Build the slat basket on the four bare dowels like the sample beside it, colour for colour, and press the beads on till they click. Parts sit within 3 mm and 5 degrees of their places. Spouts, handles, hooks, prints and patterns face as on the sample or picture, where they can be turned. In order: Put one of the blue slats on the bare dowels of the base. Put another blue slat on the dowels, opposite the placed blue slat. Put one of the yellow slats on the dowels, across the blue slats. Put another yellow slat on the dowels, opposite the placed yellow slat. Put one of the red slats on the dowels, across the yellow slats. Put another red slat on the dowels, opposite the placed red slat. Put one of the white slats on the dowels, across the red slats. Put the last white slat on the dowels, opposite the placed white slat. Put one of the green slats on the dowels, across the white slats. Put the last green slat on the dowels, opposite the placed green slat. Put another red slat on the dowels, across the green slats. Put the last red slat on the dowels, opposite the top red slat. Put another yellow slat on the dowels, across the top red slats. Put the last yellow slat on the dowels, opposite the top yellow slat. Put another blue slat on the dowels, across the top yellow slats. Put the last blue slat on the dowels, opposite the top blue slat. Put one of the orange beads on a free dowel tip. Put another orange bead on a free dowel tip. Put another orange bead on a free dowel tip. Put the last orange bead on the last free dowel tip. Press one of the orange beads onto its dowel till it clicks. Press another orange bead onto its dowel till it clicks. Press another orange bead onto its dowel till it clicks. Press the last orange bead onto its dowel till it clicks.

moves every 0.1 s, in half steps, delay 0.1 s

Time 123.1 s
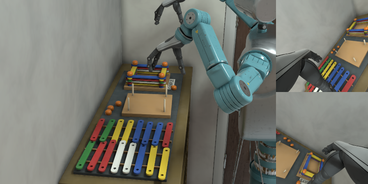C524 R532625703500600500408501539096t515488623i521606624m504606625e597598750 L524642612500600500592500461096t515512623i521394624m504394625e571641553

hold
L491508502500498500500
L475520504500492500500
L455534508500486500500
L438548512500482500500
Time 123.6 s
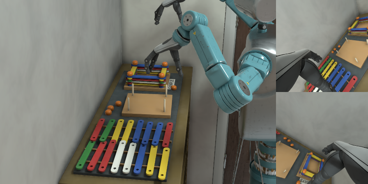C524 R533625703500600500408501539096t515488623i521606624m504606625e597598750 L519646613500600500594500467096t515512623i521394624m504394625e571640553

L438552512500482500500
L446544510500484500500
L464528506500488503500
L484512503
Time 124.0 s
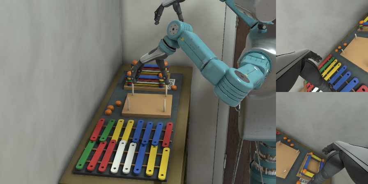C524 R532625703500600500408501539096t515488623i521606624m504606625e597598750 L508656615500600500597500478096t515512623i521394624m504394625e571634554

hold
L500500500
hold
B502504506
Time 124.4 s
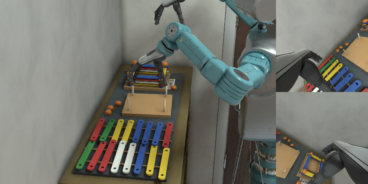C524 R532625703500600500408501539096t515488623i521606624m504606625e597598750 L507656615499600500598501478096t515512623i521394624m504394625e570634554

B507515520
L497502497 B512530537
B516541551
B519547558
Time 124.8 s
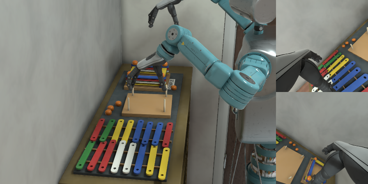C524 R521625682500600499404501529096t515488623i521606624m504606625e580598736 L505656592499600500599501488096t515512623i521394624m504394625e574634537

B519547558
B516541551
B512530538
B507516521
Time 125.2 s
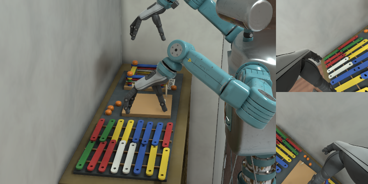C524 R506625646501600500401501513096t515488623i521606624m504606625e556598709 L505656555500600500600500504096t515512623i521394624m504394625e582634513

hold
hold
hold
hold
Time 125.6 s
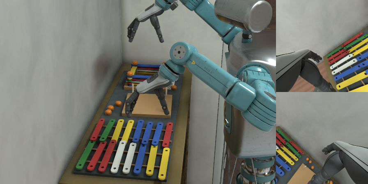C524 R506624645500600500401500513096t515488623i521606624m504606625e555598708 L505656555499600500600501505096t515512623i521394624m504394625e583634512

hold
hold
hold
R502496499 L500496500
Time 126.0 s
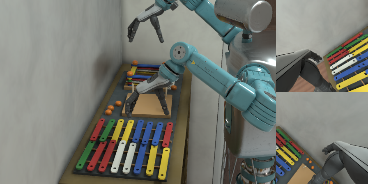C524 R506625645500600500401501513096t515488623i521606624m504606625e555598708 L505656554499600500600501505096t515512623i521394624m504394625e583634512

R502486499e490504498 L502486499e506480501
R503472500e486500496 L503474500e514458502
R503460500e491488495 L503462500e518438503
R503452500501500502500e497480490 L503452500e519424505
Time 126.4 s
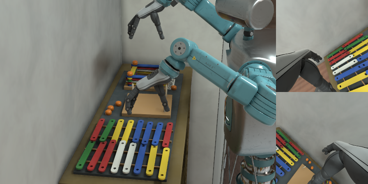C524 R507619645500600500401500513096t515488623i521606624m504606625e553597707 L506650554499600500600501505096t515512623i521394624m504394625e585625512

R502444499e500476487 L500444500501500502500e519418508
R500448500500500500500e501474489 L500446500e516424507
R500454500e504470492 L500454500e513432507
R500460500e504472492 L500458500e509438505
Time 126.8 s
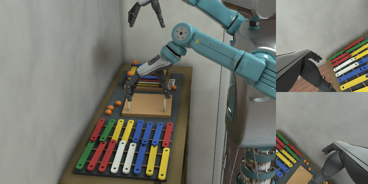C524 R507608645500600500401500512096t515488623i521606624m504606625e554591704 L506639554499600500600501505096t515512623i521394624m504394625e588609513

R500460500e504472492 L499458498e508440507
R500462500e502472493 L500460500e507444505
R500458500e504470492 L500460500e507442505
R497458500e504470492 L498458501e507440505
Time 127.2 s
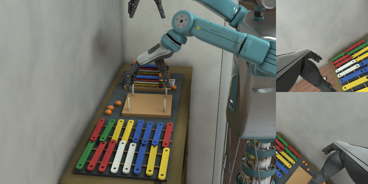C524 R507599645500600500401500512096t515488623i521606624m504606625e554584703 L506630554499600500600501505096t515512623i521394624m504394625e590596515

R497460500e504470492 L500458500e505442506
R500460500e501472492 L500460500e504446505
R498458501e501472489 L497458500e503442507
R497460500e501476489 L497460500500500500500e502444506
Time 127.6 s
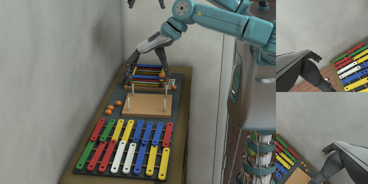C524 R506590645500600500401500512096t515488623i521606624m504606625e555578701 L506621554499600500600501505096t515512623i521394624m504394625e592584516

R497468500e498480491 L500466500e501450504
R497480500e495490494 L498478501e501460502
R498492501499500498500e492500491
Re495508494 L500500500499500498500
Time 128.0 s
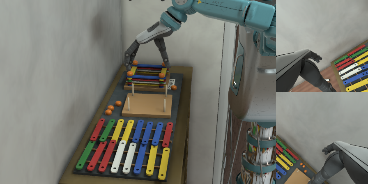C524 R506585645500600500401500512096t515488623i521606624m504606625e554576699 L505616554499600500600501505096t515512623i521394624m504394625e592575516

hold
hold
hold
R502498499 L500498500
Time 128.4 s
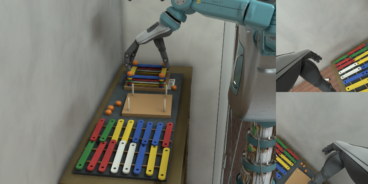C524 R506585645501600499401501512096t515488623i521606624m504606625e554577699 L505616554500600499600500505096t515512623i521394624m504394625e592575517

L500502497
L504514489500498500500
L510528477500496497500
L515544470501494494500e508548478
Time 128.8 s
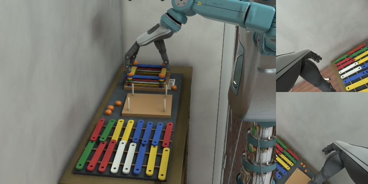C524 R506585645501600499401501512096t515488623i521606624m504606625e554577699 L506619552500600500600500506096t515512623i521394624m504394625e593578515

L519560469499494493500e507568474
L520574477499494493500e503584475
L518584488499496493500e496596480
L517588505499500493500e489604486
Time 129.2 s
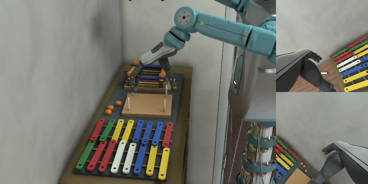C524 R506585645501600499401501512096t515488623i521606624m504606625e554577699 L510634547505600500599495510096t515512623i521394624m504394625e593596510

Re500500500 L511586527499502496500e479610496
L506580549499506498500
L501570566497510500500
L497554579498512501500
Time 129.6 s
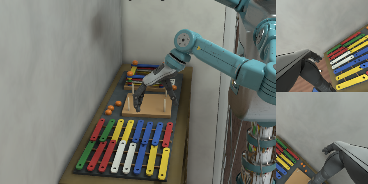C524 R506585645501600499401501512096t515488623i521606624m504606625e554577699 L512652556507600499600493506096t515512623i521394624m504394625e587619511

L494538585499514506500
L494522582498514507500
L496512575499512508500e454560542
L496504562501508507500e463546537
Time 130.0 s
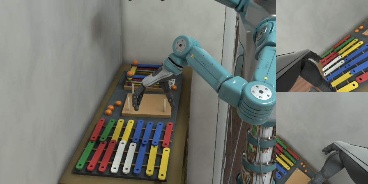C524 R506585645501600499401501512096t515488623i521606624m504606625e554577699 L511657573502600497600498497096t515512623i521394624m504394625e577634520

L497502544499506506500
L499500524
hold
hold
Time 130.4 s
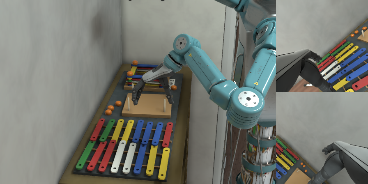C524 R506585645501600499401501512096t515488623i521606624m504606625e554576699 L510657580499600497600500494096t515512623i521394624m504394625e573638524

hold
Lm500503500
Li498500500m500520498
Li496500500m500547483
Li495500500m502556459
Lm502540454
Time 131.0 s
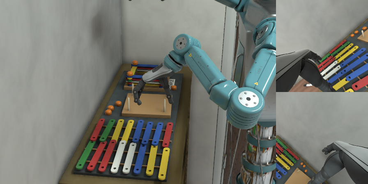C524 R506585645501600499401501512096t515488623i521606624m504606625e554576699 L510658579500600497600500494085t515512623i518395624m504429617e573638523

Li498500500m502516467
hold
Lm500501495
Lt500499500i499501500
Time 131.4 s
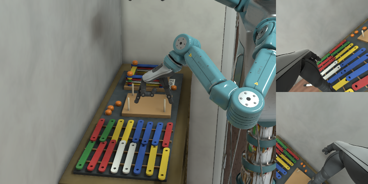C524 R506585645501600499401501512096t515488623i521606624m504606625e554576699 L511658579500600497600500494072t515512623i516395624m506456576e573638523

R499510511500496500500 L501504504t500494501i499507501m500500499
R498526530501488502500e494512553 L502512509500502500500t500488501i500511501
R495544555501480502500e496516591 L503522516t500485501i500514501
R495560576500472500500e503524618 L504530520500504500500t500487500i500513500
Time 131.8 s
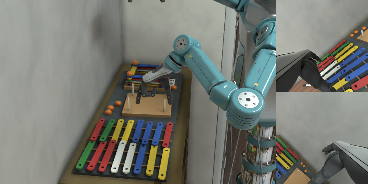C524 R506589649500600500400500506096t515488623i521606624m504606625e553579709 L511659580500600497600500493058t515504624i515404625m506456574e573640524

R497570585499468498500e508542625 L506534523t500488500i500513500
R495574586499468498500e513556615 L506536523500502500500t500487500i500512500
R494574585502468499500 L504536525498504501500t500486500i500513500
R495574586502466499500 L503536523t500489500i500512500
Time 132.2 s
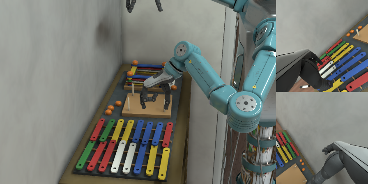C524 R505604667500600500401500484096t515488623i521606624m504606625e556590734 L512667585500600497600500491034t515488624i515420625m506456574e573644526

R495572586500466500500 L503534523500502500500t500491500i500512500
R495572586500468500500 L506534523500502500500t500492500i500505500
R495572586500468500500 L506536523500504500500t500492500i500505500
R495572586500468500500 L506536523500504500500t500497499i500505499
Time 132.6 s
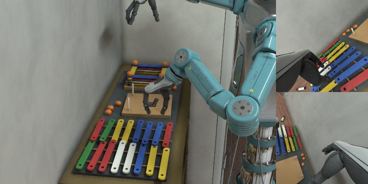C524 R504619685500600500408500460096t515488623i521606624m504606625e565604751 L513674590499600496599500489017t515476624i515432625m506456574e574648529

R495572586502468499500 L505536522500504500500t500501500i500501500
R494572585502466499500 L503536523t500499500i500501500
R495564573500470500500 L505536522500502500500t500490498i501509498m500500498
R496552562500476500500 L504534525500504500500t500498500i500501500m500500501
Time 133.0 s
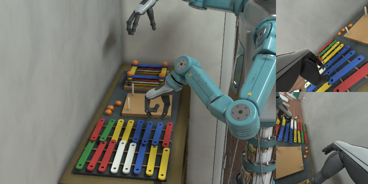C524 R503635703500600500421500439096t515488623i521606624m504606625e575614761 L514682595499600496599500487014t515474624i515434625m506456574e575653533

R499532540500486500500 L506534523t500495499i500505499m500500499
R500514516 L506536523498504501500t500503501i499495501m500500501
L505536522
L503536523500504500500
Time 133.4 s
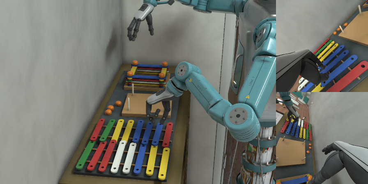C524 R503641710500600499426499433096t515488623i521606624m504606625e578616763 L515690600499600496599501484008t515470624i515437625m506456574e575657536

L504534520
L504532517500502500500
L503526510
L502518506
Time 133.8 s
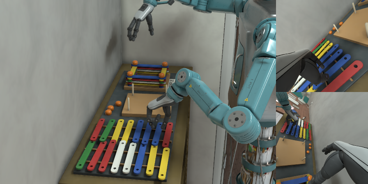C524 R503640710500600499426499433096t515488623i521606624m504606625e577616763 L516697604499600495598500482011t515471624i515435625m506456574e577660539

L500510503
hold
hold
L500510500
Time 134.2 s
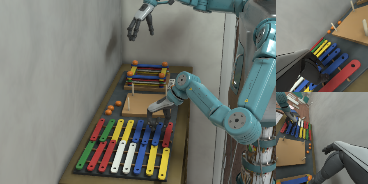C524 R503640710500600499426499433096t515488623i521606624m504606625e577616763 L516699605499600496598500482011t515471624i515435625m506456574e577661539

L500518503499500498500
L500516503
L498508501
hold
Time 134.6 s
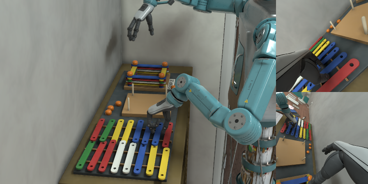C524 R503640710500600499426499433096t515488623i521606624m504606625e577616763 L516701605499600495598500482011t515471624i515435625m506456574e577662540

hold
hold
L504500499t500503500i500497500
L510500500
L512500498t500503500
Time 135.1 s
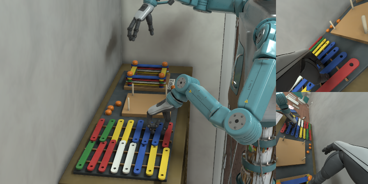C524 R503640710500600499426499433096t515488623i521606624m504606625e577616763 L517702605499600495598500482013t515473624i515433625m506456574e578662540

hold
L499502498
L496504501
L496506501
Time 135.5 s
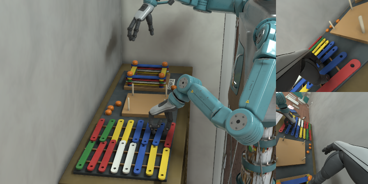C524 R503640710500600499426499433096t515488623i521606624m504606625e577616763 L517702605499600495598500482015t515475624i515432625m506456574e578662540

L497506500
L500504500
hold
hold
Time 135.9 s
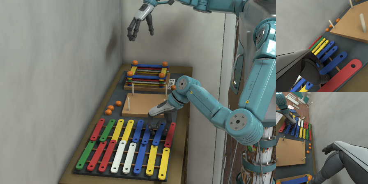C524 R503640710500600499426499433096t515488623i521606624m504606625e577616763 L517703605499600495598500482015t515475624i515432625m506456574e578662540

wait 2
Lt500495500i500504500
hold
Lt500495500i500504500
Lt500496500i500504500
Lt500498499i500503499
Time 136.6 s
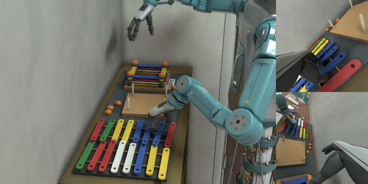C524 R503640710500600499426499433096t515488623i521606624m504606625e577616763 L517703605499600495598500482010t515471624i515435625m506456574e578662540

Lt501492498i501508498m500500498
Lt501487496i502513496m500500497
Lt501485496i502514496m500500497
L500492500i502515495m500500497
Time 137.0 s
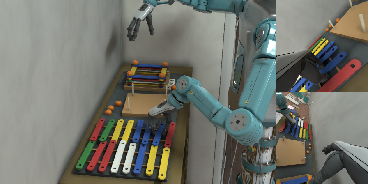C524 R503640710500600499426499433096t515488623i521606624m504606625e577616763 L517703605499600495598500482008t515469624i516437625m506456572e578662540

L498476501t501485495m500500497
L491462520m500500497
L477458552500498500500m500500497e452508546
L467462580502498499500
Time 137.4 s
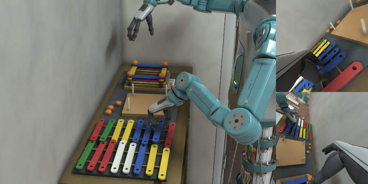C524 R503640710500600500426499433096t515488623i521606624m504606625e577616763 L516697608499600495598500482007t515469624i515437625m506456569e573663544

R498500501500498500500 L458468595503498500500m500500497
R500500500 L456472602503498500500
L455474603503496500500m500500497
L458474604
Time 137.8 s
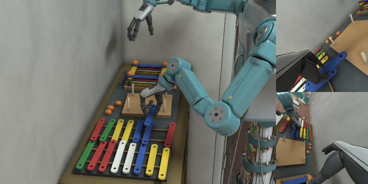C524 R503640710500600500427500432096t515488623i521606624m504606625e577616763 L507690629500600497599500484007t515469624i515437625m507456566e561664566

L456474602503498500500
L456476602503498500500m500499498
L455476603503496500500e463462597
L458478601
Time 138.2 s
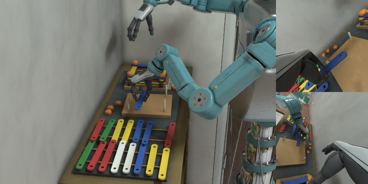C524 R503640710500600500427500432096t515488623i521606624m504606625e577616763 L498685651501600498599499487008t515469624i515437625m507455563e552659588

L462484593504498502500e473450581
L469492574e473450555
L479498548e477458532
L487502526e487474516
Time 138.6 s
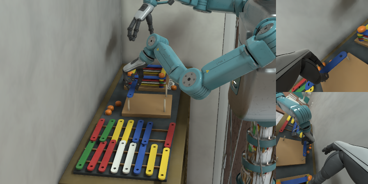C524 R503641710500600500427500432096t515488623i521606624m504606625e577616763 L491682669501600499599499488008t515469624i515437625m507455562e547648602

Le494488505
hold
hold
hold
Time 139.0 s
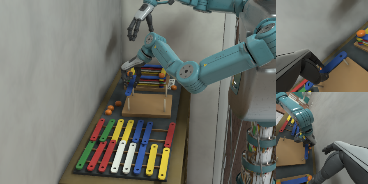C524 R503640710500600500427499432096t515488623i521606624m504606625e577616763 L490682671500600500599500488008t515469624i515437625m507455562e546647602

L500512500501496502500
L498522501501494502500e500502500
L498522501e496496498
L497516500e496494495
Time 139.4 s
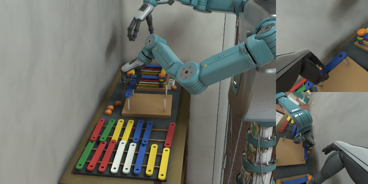C524 R503640710500600500427500432096t515488623i521606624m504606625e577616763 L490685671499600500600501490008t515469624i515437625m507455562e546647602

L500514500e496494495
L502512499e496496495
hold
hold
